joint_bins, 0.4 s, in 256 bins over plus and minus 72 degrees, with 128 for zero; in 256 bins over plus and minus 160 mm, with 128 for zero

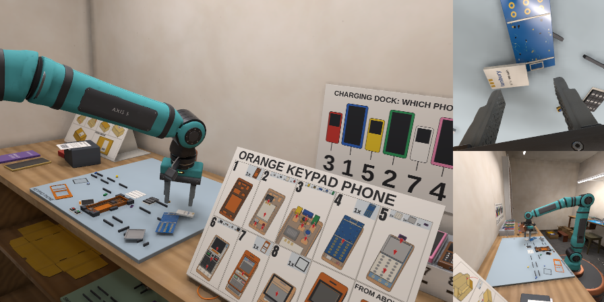R joints 16 -5 116 13 67 -58, 585 -98 60, 10 19 -98, -61 79 9, 57. Base. Camera -113 -776 496, 77 57 -28, 61 -79 5

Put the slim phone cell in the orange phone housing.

130 129 127 131 128 128 132 128 128 128
